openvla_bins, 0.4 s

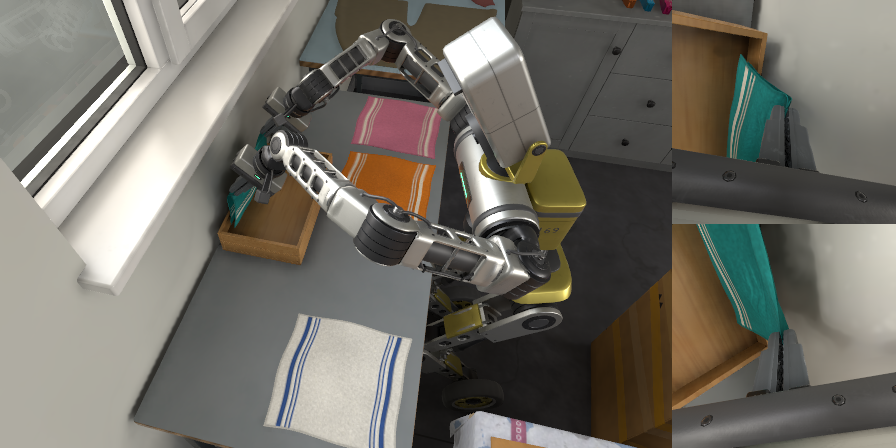R -180 -242 1158, -65 34 68, -73 -55 -42, 2. L -229 -81 1029, -65 34 68, -72 -55 -42, 2. Base. Camera 931, 0 -62 -78

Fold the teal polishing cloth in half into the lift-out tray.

134 136 135 126 127 126 0 135 137 136 128 128 128 0 128 128 128
